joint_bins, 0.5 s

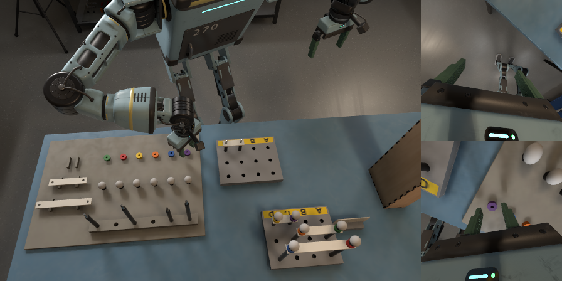R joints 96 59 -94 125 69 -79 44, 383 -255 38, 0 0 -100, 41 -91 0, 42. L joints 115 74 -76 140 -81 98 -114, 332 300 229, 0 0 -100, 0 -100 0, 110. Torso joints 411. Base. Camera 881 -406 923, -47 23 -85, 44 90 0

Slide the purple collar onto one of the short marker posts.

122 126 126 123 122 133 127 97 128 128 128 128 128 128 128 255 128 128 128 128
